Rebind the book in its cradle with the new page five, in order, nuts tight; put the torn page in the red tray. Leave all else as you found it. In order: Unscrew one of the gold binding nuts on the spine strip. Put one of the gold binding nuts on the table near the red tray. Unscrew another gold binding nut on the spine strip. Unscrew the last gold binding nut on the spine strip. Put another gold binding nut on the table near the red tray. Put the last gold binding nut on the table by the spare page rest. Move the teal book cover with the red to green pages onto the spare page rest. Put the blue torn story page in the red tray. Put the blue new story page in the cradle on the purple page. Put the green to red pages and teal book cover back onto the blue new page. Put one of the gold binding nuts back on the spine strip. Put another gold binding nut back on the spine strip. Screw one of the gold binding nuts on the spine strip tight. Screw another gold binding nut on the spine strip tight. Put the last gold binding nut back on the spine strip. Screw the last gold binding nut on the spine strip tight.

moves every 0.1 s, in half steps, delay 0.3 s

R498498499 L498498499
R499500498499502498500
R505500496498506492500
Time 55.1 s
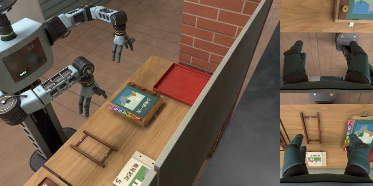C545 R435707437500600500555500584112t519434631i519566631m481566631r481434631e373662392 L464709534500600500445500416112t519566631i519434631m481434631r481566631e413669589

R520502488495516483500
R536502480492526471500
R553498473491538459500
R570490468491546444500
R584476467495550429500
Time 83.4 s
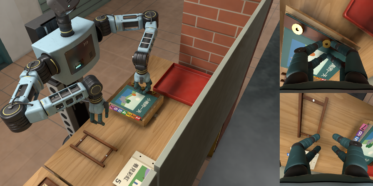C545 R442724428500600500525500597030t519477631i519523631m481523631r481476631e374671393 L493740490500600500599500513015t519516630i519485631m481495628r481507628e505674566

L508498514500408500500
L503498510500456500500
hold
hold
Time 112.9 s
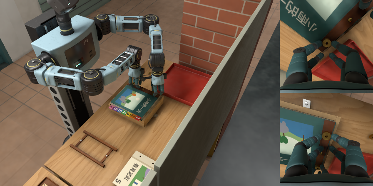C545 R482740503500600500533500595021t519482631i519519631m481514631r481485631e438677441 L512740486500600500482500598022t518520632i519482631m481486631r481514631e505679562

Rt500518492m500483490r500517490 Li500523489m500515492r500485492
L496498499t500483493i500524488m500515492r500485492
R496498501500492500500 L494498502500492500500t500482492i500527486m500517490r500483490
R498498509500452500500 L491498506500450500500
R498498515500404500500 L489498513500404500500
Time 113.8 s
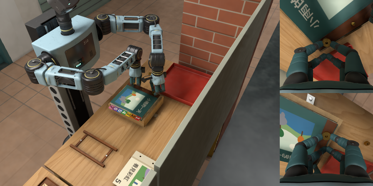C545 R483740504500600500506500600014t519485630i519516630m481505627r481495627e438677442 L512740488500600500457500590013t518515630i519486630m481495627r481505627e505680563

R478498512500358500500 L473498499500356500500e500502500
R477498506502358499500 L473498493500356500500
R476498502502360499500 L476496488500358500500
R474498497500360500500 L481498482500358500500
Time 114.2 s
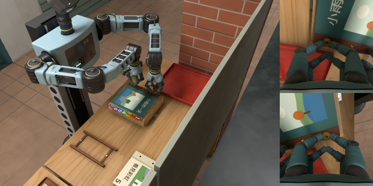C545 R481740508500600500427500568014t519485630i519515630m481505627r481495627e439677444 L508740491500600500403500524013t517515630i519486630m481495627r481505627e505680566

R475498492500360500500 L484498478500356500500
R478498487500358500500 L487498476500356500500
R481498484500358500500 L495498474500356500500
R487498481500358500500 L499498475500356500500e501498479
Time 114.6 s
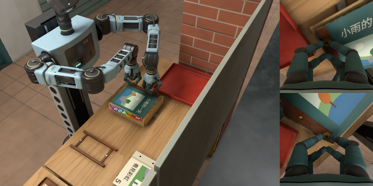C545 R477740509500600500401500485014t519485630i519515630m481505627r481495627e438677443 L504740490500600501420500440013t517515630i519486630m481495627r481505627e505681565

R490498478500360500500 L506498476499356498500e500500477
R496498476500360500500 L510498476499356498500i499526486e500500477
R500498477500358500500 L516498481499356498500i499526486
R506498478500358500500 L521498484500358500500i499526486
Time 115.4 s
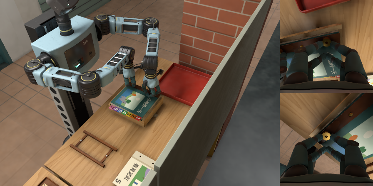C545 R473740502499600500547500412014t519485630i519515630m481505627r481495627e436676436 L504740481499600500583500445013t518515630i519486630m481495627r481505627e505682557

R520498497500360500500 L520498513500358500500i498526486
R521498502500358500500 L517498516500358500500i498526486
R521498507500358500500 L512498520500358500500i498526486
R517498510499368498500 L508498521502364499500i498526486
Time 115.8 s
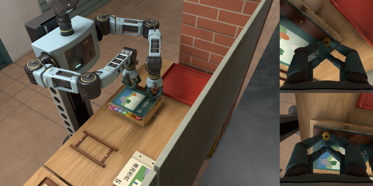C545 R476740500500600500595500470014t519485630i519515630m481505627r481495627e436676436 L508740480500600500598500520013t518515630i519486630m481495627r481505627e505683557

R511498509499410498500 L502498516502406499500i498526486
R505498505500456500500 Li498526486
L494498502500486500500i498526486
Li498526486
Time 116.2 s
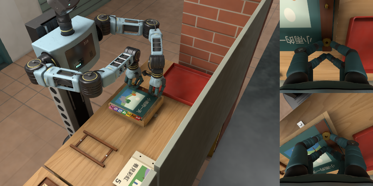C545 R480740500500600500584500555014t519485630i519515630m481505627r481495627e437676438 L512740483500600499547500588013t518515630i519486630m481495627r481505627e505685560

L494498500i498526486
Rt500513495i500479491m500487494r500513494 Lt501487495i498520491m500513493r500487493
R498498499t500505498i500493497m500496498r500504498 Lt500495499i499507498m500505498r500495498
R496496499499506498500t500499500i500501500m500501500r500499500 L492496500501504502500t500501500i500499500m500499500r500501500
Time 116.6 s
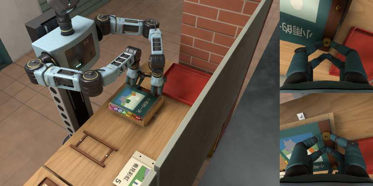C545 R481740501499600500571501570014t519485630i519515630m481505627r481495627e437676439 L512740484501600500528500596013t518515630i519486630m481495627r481505627e505685560

R495496497499516498500t500497500i500503500m500503500r500497500 L491494498500514500500t500503500i500497500m500497500r500503500
R493494496500532500500t500495500i500505500m500505500r500495500 L491494496500532500500t500504500i500496500m500495500r500505500e501490496
R488494493502568499500t500491500i500509500m500513502r500487502 L489496491500568500500t501509500i500491500m500487502r500513502
R481496493502604499500t500494501i500507501m500514503r500486503 L488496485500604500500t501509500i500491500m500486503r500514503
R478500494500628500500m500512503r500488503 L483500484500628500500t501504500i500494500m500488502r500512502
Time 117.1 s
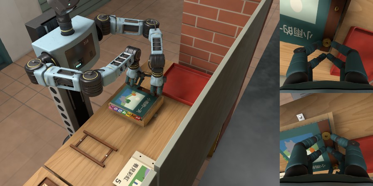C545 R481740501500600499575500566020t519482630i519518631m481508628r481492627e437676439 L512739484500600500534500594020t518519631i519483631m481492628r481508628e505685560

R476500496500636500500m500508502r500492502 L480500487500636500500i500498500m500492501r500508501
R476500502500638500500 L478498494500638500500m500495501r500504501
R475498509500638500500 L476498496499638498500
R478498512500640500500 L475498501499638498500r500501501
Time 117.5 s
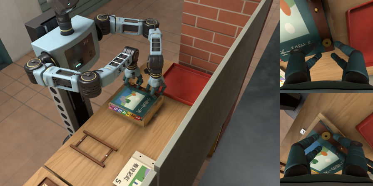C545 R477739500500600500600500496034t519475631i519525631m481522631r481478631e436675436 L509739481500600500589500545035t519526631i519475631m481478630r481522630e505683558

R481498515500640500500 L476498504500638500500
R486500518500638500500 L478498510500638500500r500501500
R489500520500638500500 L481498515500638500500
R495498520500638500500 L484498519500638500500e501492518
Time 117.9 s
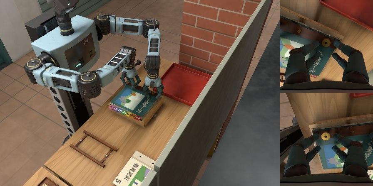C545 R474739502500600500560500420034t519475631i519525631m481524631r481476631e436675436 L505739481500600500592500460035t519526631i519475631m481475631r481525631e505683557

R499498521500638500500 L489498520500638500500e501488520
R504498522500638500500 L493500521500638500500
R507500519500638500500 L498500521500638500500
R512498515499638498500 L501498520500638500500
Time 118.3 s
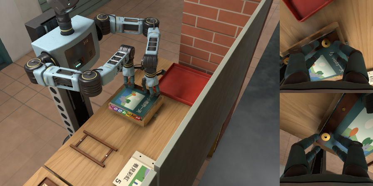C545 R473739505499600500478500403034t519475631i519525631m481524631r481475631e437675439 L503739484500600500528500404035t519526631i519475631m481475631r481525631e505681560

R516500512499638498500 L507498519500638500500
R519500507499638498500 L511498516500638500500
R518498504500638500500 L514498513500638500500
R518498497500638500500 L517498510500638500500
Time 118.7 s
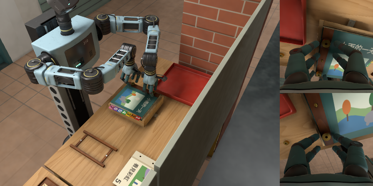C545 R475739508500600500416500445034t519475631i519525631m481524631r481475631e438675442 L503739488500600500454500411035t519526631i519475631m481475631r481525631e505681563

R517498493500638500500t500501500i500498500m500499500r500501500 L520500505500638500500e501490502
R516500489499638498500t500505499i500493499m500494499r500506499 L520500499500638500500t500497500i500505499m500506499r500495499
R515500486499638498500t500501500i500499500m500499500r500501500e499506496 L519500495500638500500i500502500m500502500r500498500
R512500482500638500500i500500499e498508492 L516500489498640501500t500497500i500506499m500506499r500494499
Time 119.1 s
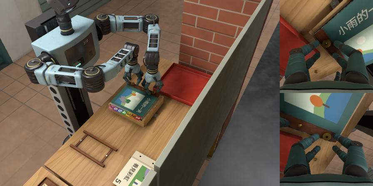C545 R479739509500600500408500540033t519475631i519525631m481524631r481476631e439675444 L506739490500600501401500490035t519526631i519475631m481475631r481525631e505680566

R507502479500638500500t500505500i500495500m500495500r500505500e497508488 L515500486498638501500t500496500i500503500m500504500r500497500e500504492
R502502477500638500500t500511500i500490500m500490500r500510500 L510500483498638499500t500494500i500505500m500505500r500495500e501496481
R498502478500630500500t500503499i500495499m500495499r500505499 L507502481499630498500t500496499i500505499m500505499r500495499
R496502485500590500500t500503500i500501500m500497500r500503500 L503502487499590498500t500500501i500503501m500503501r500497501
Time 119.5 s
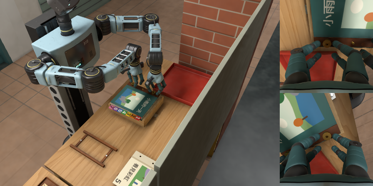C545 R482739506500600500462500592029t519477631i519523631m481522631r481478631e439676444 L510740489500600500422500562028t519522631i519479630m481479631r481521630e505679565

R496500493500544500500t500502500i500496499m500498500r500502500 L500500494500544500500t500501500i500503501m500503501r500497501
Rt500507498i500489497m500492498r500508498 Li500503501m500503501r500497501
Rt500509497i500486495m500489496r500511496 Li500504500m500504500r500496500
Rt500505498i500491497m500495498r500505498 Lt500496499i500504498m500504498r500496498
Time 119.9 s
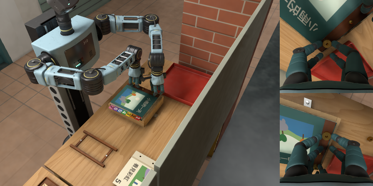C545 R482740503500600500531500595019t519483631i519519631m481516631r481484631e438676441 L511740486500600500480500598021t519520631i519483630m481484631r481517631e505679562

R496498501499492498500 L496498501499492498500t500492498i500510496m500509496r500491496
R496498507499450498500r500498501 L494498508502450499500t500494498i500508497m500507497r500494497
R498498515500402500500 L492498515502404499500t500494498i500509497r500495498
R495498520500372500500t500506498i500491497r500499500 L486498516500372500500
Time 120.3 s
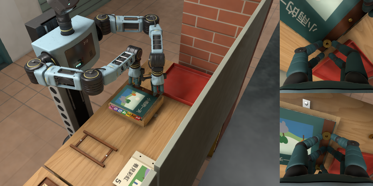C545 R482740503500600500532500595016t519484631i519517631m481508628r481492628e438676441 L512740486500600500481500598017t519518631i519485631m481490630r481511629e505679562

R491498521500360500500i500489496m500498499r500502499 L481498515500362500500t500493498i500511496m500503499r500497499
R486498518500358500500t500507498i500487496m500497499r500504499 L478498512500358500500t500492498i500513495m500505498r500495498
R482498517500358500500t500508497i500486495m500495498r500505498 L475498507500358500500i500514494m500506497r500494497
R478498512500360500500t500509496i500484494m500495497r500506497 L473498501500358500500t500491497i500516494m500507497r500493497e500498500
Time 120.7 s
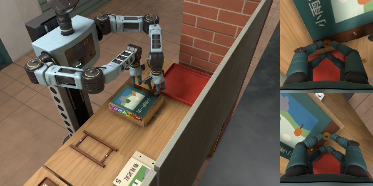C545 R482740506500600500474500597016t519485631i519517631m481508628r481491629e438676443 L510740489500600500430500571016t519518630i519485631m481493628r481508628e505679564

R477498508500358500500t500510496i500482493m500494497r500507497 L474498497500358500500r500493497
R476498502500358500500i500483493r500506497 L475498492501358502500i500516493
R475498499500358500500 L478498487501360502500t500491497m500507497
R475498492500360500500 L481498484501360502500
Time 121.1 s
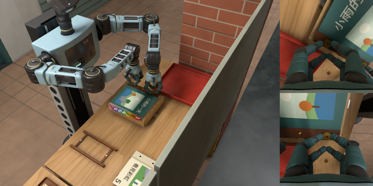C545 R479740509500600500408500540015t519486630i519517631m481506627r481493628e439676444 L507740490500600500401500490016t519517630i519485631m481495628r481507628e505680566

R478498487500360500500 L485498481500358500500
R481498484500360500500 L490498478502358499500
R485498481500358500500 L494498477502358499500
R490498478500358500500 L500498477500358500500e500502477
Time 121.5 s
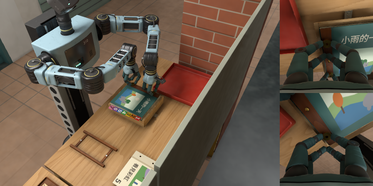C545 R475740509500600500412500453015t519486630i519517631m481506627r481494628e438676442 L503740488499600500445500416015t519517630i519486631m481495628r481507628e505681564

R494498477500358500500 L504498478500358500500e500498477
R499498475500360500500 L509498481500360500500
R504500476500360500500 L514500482500360500500
R509500479500360500500 L517500487500360500500
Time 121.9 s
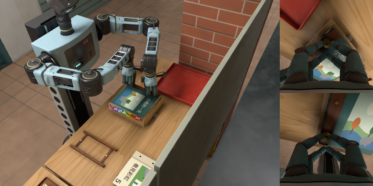C545 R473740505500600500482500402015t519486630i519517631m481506627r481494628e437676439 L502740484500600500532500405015t519517630i519486631m481495628r481507628e505682560

R514498482500358500500 L520498490500358500500
R517498487500358500500 L522498496502358499500
R520498490500358500500 L521500502502358499500
R522500496500360500500 L521500509500360500500
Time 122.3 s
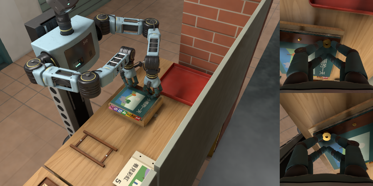C545 R474740501500600500565500424015t519485630i519517631m481506627r481494628e436675436 L505740481499600500594500465016t519517630i519485631m481495628r481507628e505683558

R521500502500360500500 L518498514500360500500
R521498507500360500500 L515498517500360500500
R517498510500366500500 L512498520502366499500
R511498509499408498500 L506498515500408500500
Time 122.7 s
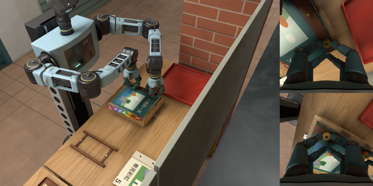C545 R478740500499600500599501514015t519485630i519516631m481506627r481494628e436676437 L510740481500600500579500561016t519517630i519485631m481495628r481507628e505684558

R504500505499454498500 L500500508500456500500
L499500502500488500500
hold
hold
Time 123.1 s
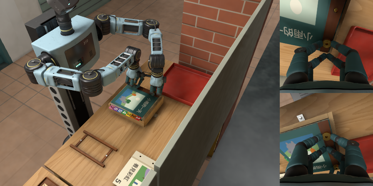C545 R481740501500600499573500568015t519485630i519516631m481506627r481494628e437676439 L512740484500600500530500595015t519517630i519485631m481495628r481507628e505685560

R498498501500502500500t500508497i500488495m500496498r500504498 L498498501t500493498i500512496m500505498r500495498
R498498499500506500500t500503499i500496498m500499499r500501499 L498498499500504500500t500498499i500504498m500502499r500498499
R498496499500514500500t500499500i500501500m500501500r500499500 L497496497500514500500t500501500i500499500m500499500r500501500e501488498
R495494497502530499500t500497500i500503500m500503500r500497500 L495494495499532498500t500503500i500497500m500497500r500503500
R488496495502568499500t500495500i500505500m500505500r500495500 L491494490499568498500t500505500i500495500m500495500r500505500
